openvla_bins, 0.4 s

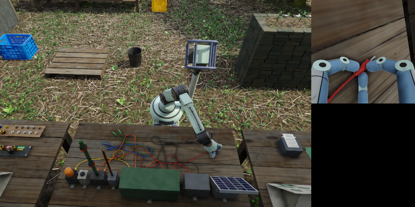R 439 352 1510, 51 53 68, 55 40 -73, 16, tips 0 -17 132, 14 8 132, -13 7 132. Base. Camera 1359, 0 -67 -74

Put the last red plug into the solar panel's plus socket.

128 130 131 128 128 128 0 128 129 126 125 126 125 131 126 125 128 128 128
